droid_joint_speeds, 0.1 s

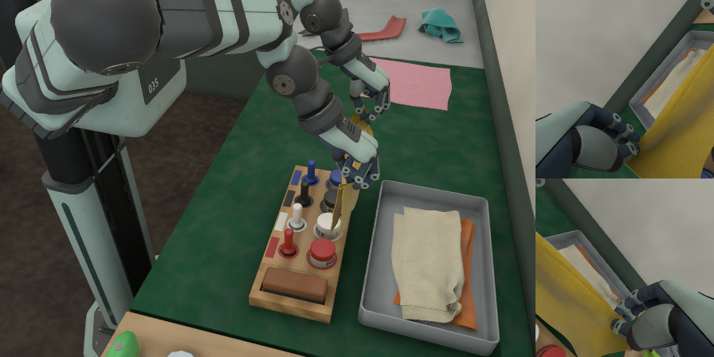R joints 133 27 59 117 62 8 -4, 502 -119 215, -1 0 -100, 100 1 -1, 0, tips 14 40 102, 19 52 105, 6 50 105, -8 36 47. L joints 151 0 34 116 32 -2 15, 499 66 215, 0 0 -100, -100 -2 0, 0, tips 13 -38 103, 20 -47 105, 5 -49 104, -8 -36 47. Torso joints 738. Base. Camera 536 -662 681, -22 72 -66, 96 29 -1

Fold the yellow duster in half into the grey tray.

[0.01, 0.00, 0.01, 0.01, 0.01, 0.00, 0.02, 1.00, 0.000, 0.000, 0.000, 0.000, 0.000, 0.000, 0.000, 0.000, 0.000, 0.000, 0.000, 0.000, 0.01, 0.01, 0.00, 0.02, 0.00, 0.01, 0.00, 1.00, 0.000, 0.000, 0.000, 0.000, 0.000, 0.000, 0.000, 0.000, 0.000, 0.000, 0.000, 0.000, 0.000, 0.033, -0.110, 0.00]
